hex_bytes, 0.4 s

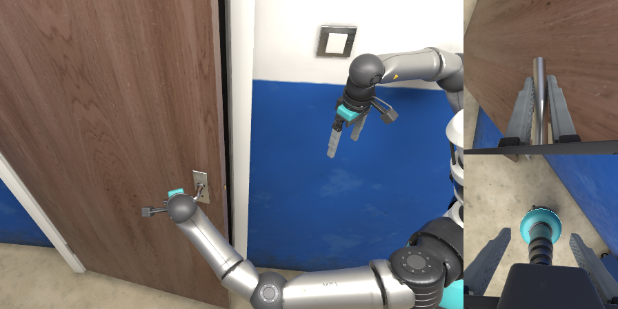R 273 717 648, 0 100 0, 78 0 63, 80. L -181 924 620, -24 75 62, -22 -66 72, 16. Camera 1900, -1 76 65, 100 2 0

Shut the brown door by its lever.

80080080080080080000057E9B6A17950726597FFF
